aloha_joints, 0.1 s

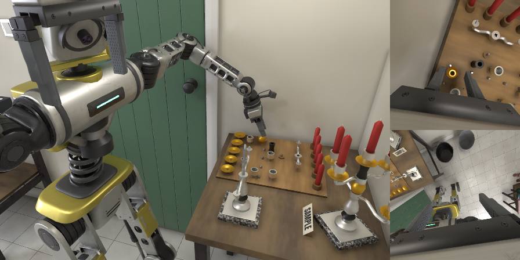R joints 165 39 -116 96 -32 110 -126, 286 -187 533, 0 0 -100, 0 -100 0, 110. L joints 68 98 -98 93 -94 37 13, 352 584 64, 38 10 -92, 26 -97 1, 46. Torso joints 449. Base. Camera 571 -433 648, -41 77 -50, 89 45 -3
[1.182, 1.717, -1.713, 1.629, -1.639, 0.644, 0.229, 0.42, 2.877, 0.682, -2.030, 1.681, -0.565, 1.921, -2.195, 1.00, 0.449, 0.000, 0.000, 0.000]

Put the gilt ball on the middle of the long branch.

[1.177, 1.707, -1.715, 1.611, -1.637, 0.642, 0.234, 0.42, 2.877, 0.682, -2.030, 1.681, -0.565, 1.921, -2.195, 1.00, 0.449, 0.000, 0.000, 0.000]
